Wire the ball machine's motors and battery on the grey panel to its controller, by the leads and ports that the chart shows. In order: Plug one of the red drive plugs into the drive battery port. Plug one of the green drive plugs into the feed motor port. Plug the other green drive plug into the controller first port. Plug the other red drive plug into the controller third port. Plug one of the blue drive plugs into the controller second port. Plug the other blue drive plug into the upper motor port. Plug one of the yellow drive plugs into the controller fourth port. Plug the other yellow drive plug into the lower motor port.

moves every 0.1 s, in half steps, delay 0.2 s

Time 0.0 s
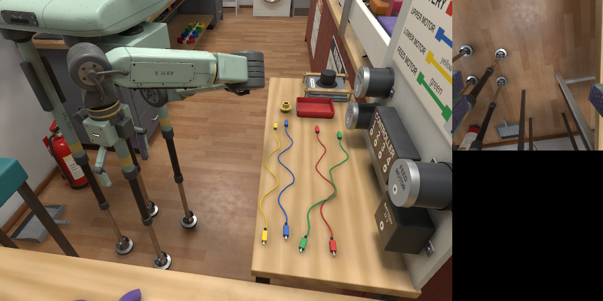C541 R437615370500600500465500406120e510581416

hold
B503497500
B510490500
B520480500
B529472500
B533467500
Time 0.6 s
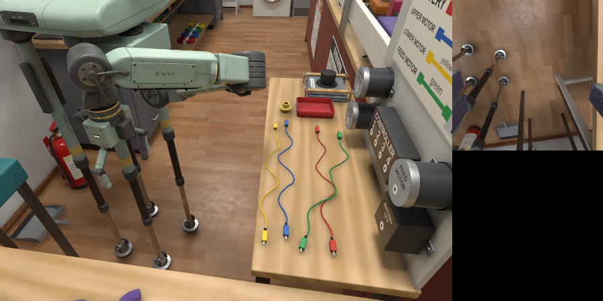C541 R440615363500600500465500406120e512581410

B535465500
B531468500
B525475500
B517484500
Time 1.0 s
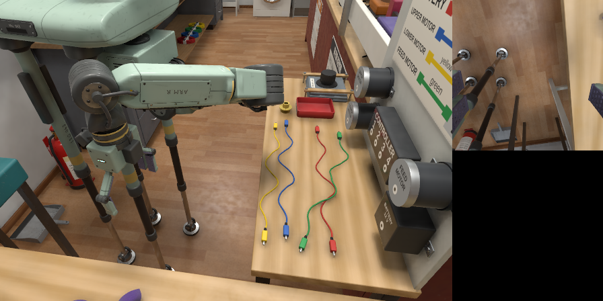C541 R447615346500600500465500406120e521581392

hold
hold
hold
hold
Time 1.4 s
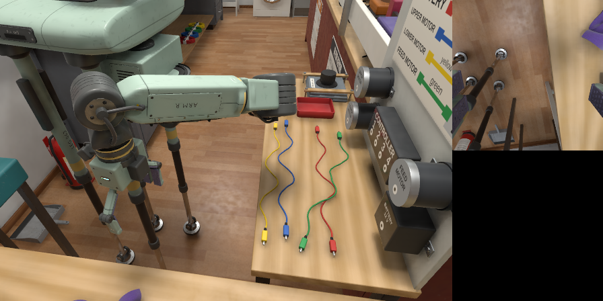C541 R450615341500600500465500406120e523581386

hold
hold
hold
hold
R496502502500498503500
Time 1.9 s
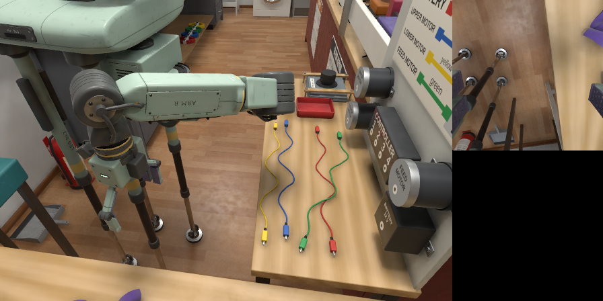C541 R450615341500600500465500406120e523581387

R489504504501496506500
R484504505503494510500e502498504
R477506508505490514500e504496508
R472508511507486518500e506498509
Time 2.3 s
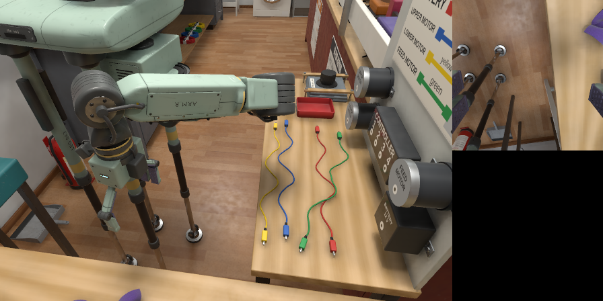C541 R447616342495600501468500405120e523581387

R464508515509482522500e507500510
R457506518511478526500e508500513
R450504520514474528500e509500514
R444500521519470532500e511500516
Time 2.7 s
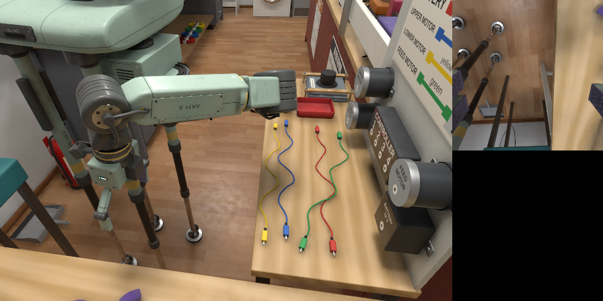C541 R440618345481598506480502402120e525581389

R440494520521464536500e511500518
R435486516526460539500e513502522
R435478514530456540500e513502522
R433470510535450544500e515504524
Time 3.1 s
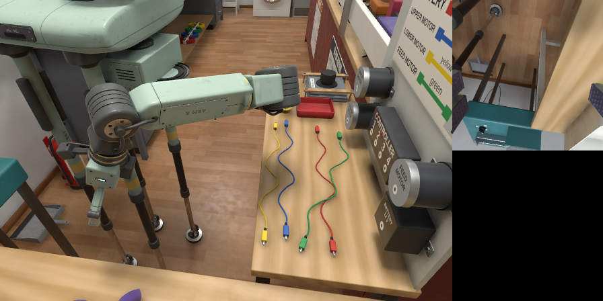C541 R427616349455589512503515401120e527580393

R436462502539446544500e518502529
R442454491547440548500e518506529
R450448477553436550500e517504530
R460444463559432552500e516504532
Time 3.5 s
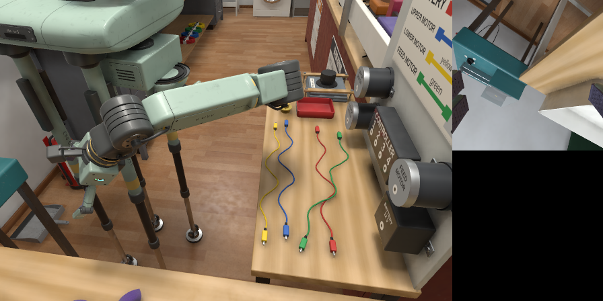C541 R413609350426566511531548418120e530580398

R475442446563430550500e516504532
R494444431568428553500e515504534
R514452415571426556500
R538466403575424556500
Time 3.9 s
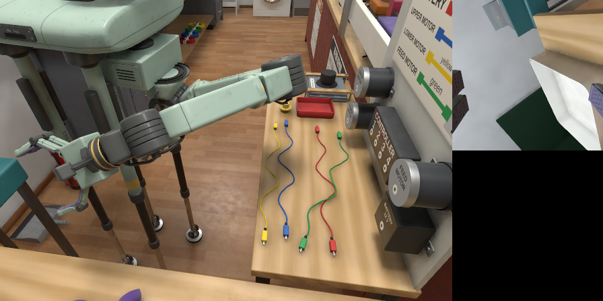C541 R408596337406530486533592478120e533579405

R558480399577422558500
R573496400578422559500
R574510408577424560500
R559522424574430561500
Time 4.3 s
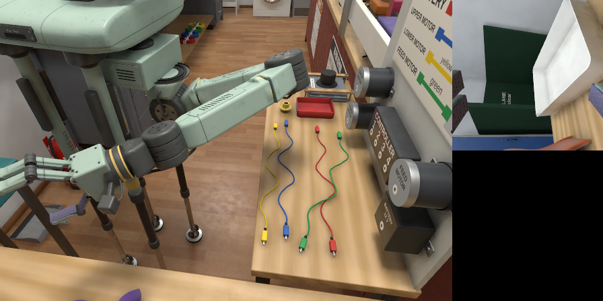C541 R418592318414513450493593536120e535580412

R539532444576436562500
R518544466576442559500
R512556481575444554500e487504460
R528564486571442546500e488502466
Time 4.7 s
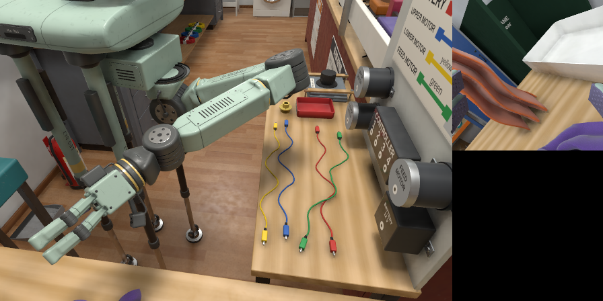C541 R427600305442520421431540560120e535580409

R565566486568436536500e490496480
R602554487560432523500e496488499
R626542495555434516500e499486514
R633534510552438511500e501482526
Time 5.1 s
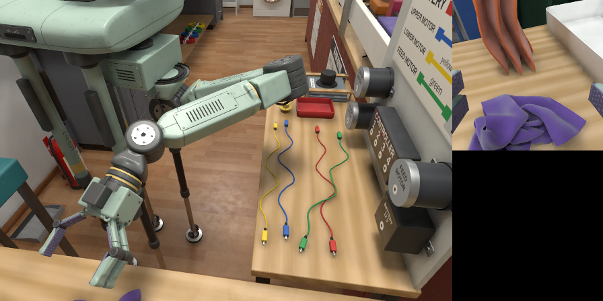C541 R440612302470545416406499533120e533581405

R637526528552438511500e502480531
R631514549550436513500e502480534
R631502566547430518500e503480540
R624490575540426517500e503482542
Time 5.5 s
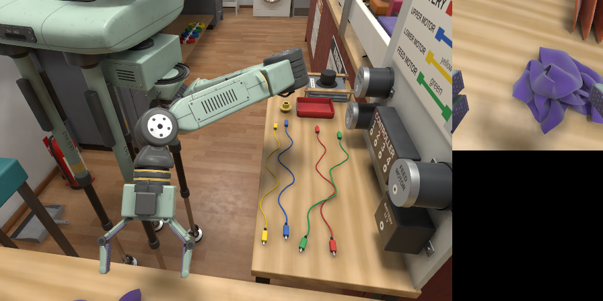C541 R472617310503576435404484477120e534578412

R614478581532424517500e502484541
R602472584526426512500e500486540
R592468584523428510500e498484539
R579468584520432507500e498486536
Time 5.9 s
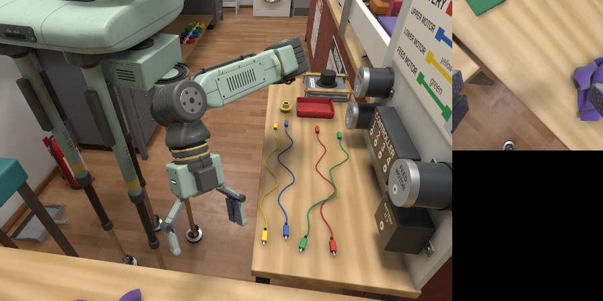C541 R493614325519589458428484433120e535575422

R566468579516440505500e499488532
R557468578515446504500e499488532
R546468572513452502500e497488528
R536472562512458501500e496490522
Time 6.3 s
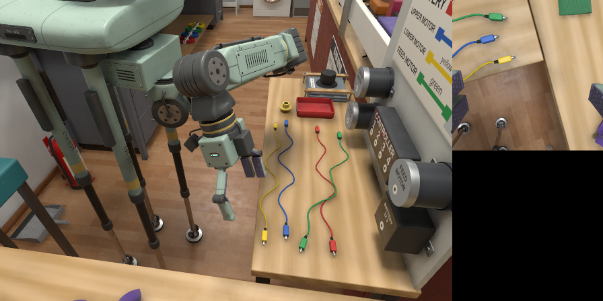C541 R509606345529594483470492405120e536573430

R529476554510464500500e496492519
R524480545507472500500e497494518
R516482535507478500500e498494513
R512486527506484499500e498496509
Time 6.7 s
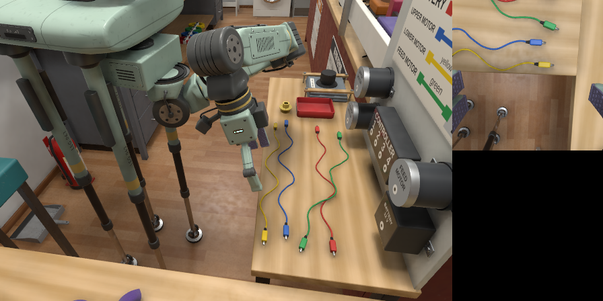C541 R515602356530595496494498400120e535572435

R506492515503490500500
R504498505
hold
hold
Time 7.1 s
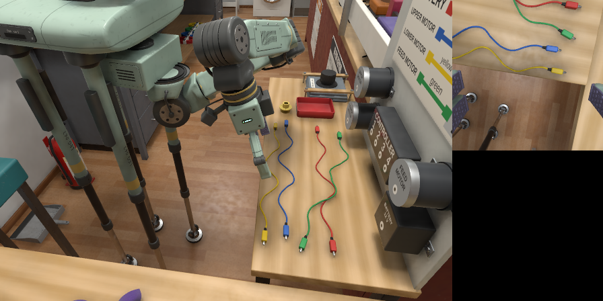C541 R516600359530595500500500400120e535572436

R504500498500500500460
R508502496500502500460
R514506491500508500460
R521510486500514500460
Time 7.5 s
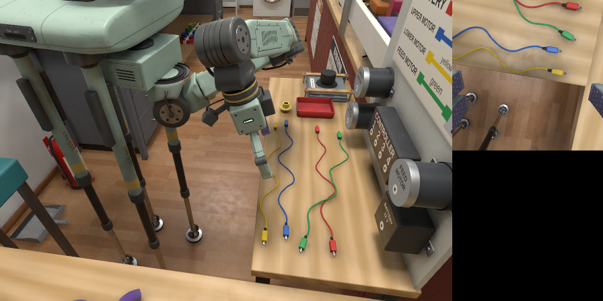C541 R517600359530595500500500400117e535572436

R527514480500524500460
R528516479500532500460e507516510
R530516477500536500460e503504520
R531514478500538500460e505510516
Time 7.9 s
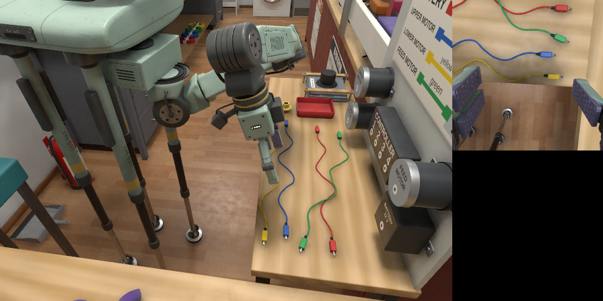C541 R522603355530595495483500401084e537576436

R530516477499538502460
R531518478499538502465
R530516480500536500500
R528516479500536500500
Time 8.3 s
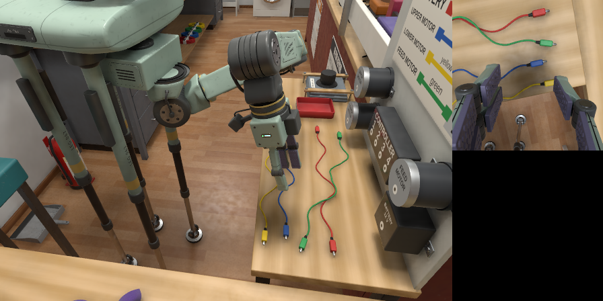C541 R529607350526596487456500410047e539581438

R530516480500536500500e506516509
R532516481502536501500e500500517
R530516483500536500500e502506511
R530518483500538500500e508524503
